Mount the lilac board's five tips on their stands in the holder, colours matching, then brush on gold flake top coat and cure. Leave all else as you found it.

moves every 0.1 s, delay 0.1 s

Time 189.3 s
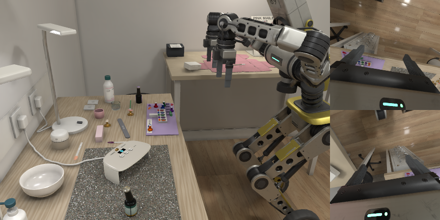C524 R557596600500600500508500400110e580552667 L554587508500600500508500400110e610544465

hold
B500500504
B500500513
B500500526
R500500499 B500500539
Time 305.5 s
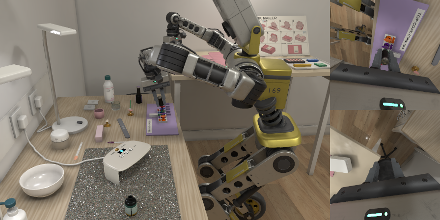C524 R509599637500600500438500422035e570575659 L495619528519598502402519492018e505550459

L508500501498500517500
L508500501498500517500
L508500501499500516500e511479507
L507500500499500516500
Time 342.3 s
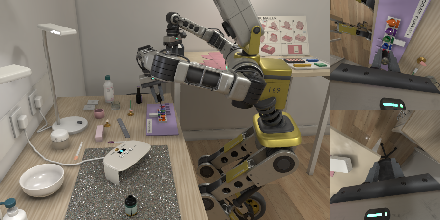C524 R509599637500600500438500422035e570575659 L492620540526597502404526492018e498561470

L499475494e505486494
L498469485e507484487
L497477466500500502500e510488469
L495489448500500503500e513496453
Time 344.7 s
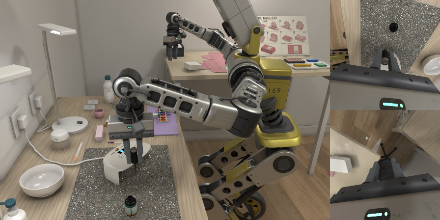C524 R509599637500600500438500422035e570575659 L477608400502600501400502492018e544574407

L496508474
L497510490
L498507498
hold
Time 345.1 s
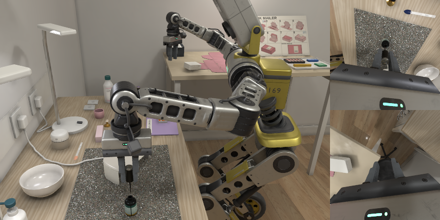C524 R509599637500600500438500422035e570575659 L476612391500600500400500492018e544575407

L499500501
hold
hold
L500500500
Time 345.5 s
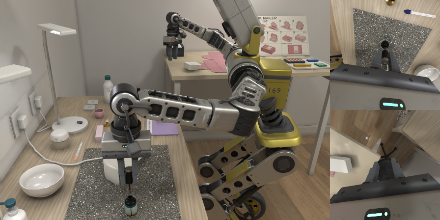C524 R509599637500600500438500422035e570575659 L476612391500600500400500492018e544575407

hold
hold
L500503500
L500506500
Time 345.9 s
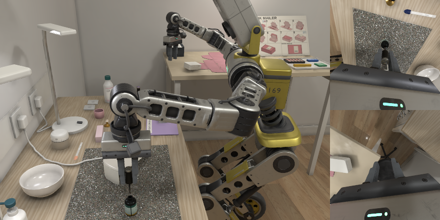C524 R509599637500600500438500422035e570575659 L476612391500600500400500492018e544575407

L500507500
L500506500
L500505500
L500504500
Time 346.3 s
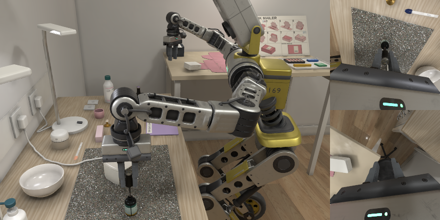C524 R509599637500600500438500422035e570575659 L476615391500600500400500492018e544576407

L500503500
hold
hold
hold
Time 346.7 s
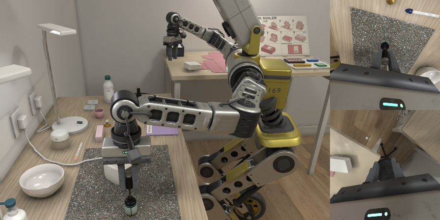C524 R509599637500600500438500422035e570575659 L476616391500600500400500492018e545576407

L500505500
L500510500
L500515500
L500516500
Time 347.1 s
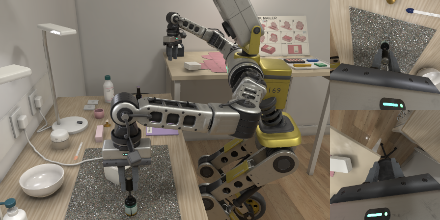C524 R509599637500600500438500422035e570575659 L476620391500600500400500492018e545577406

L499514500
L498509500
L499504499
L502501498
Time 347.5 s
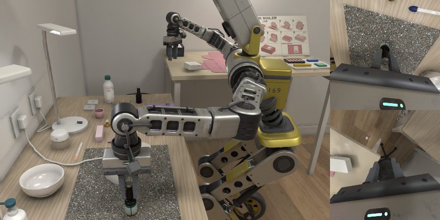C524 R509599637500600500438500422035e570575659 L475624391500600500400500492018e545577406

L503500499
L503500502
L500501503
L498500502
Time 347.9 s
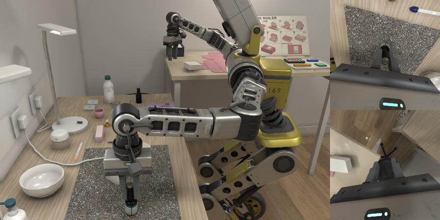C524 R509599637500600500438500422035e570575659 L476624391500600500400500492018e546578406

L498498500
L500495499
L500491499
L500488499
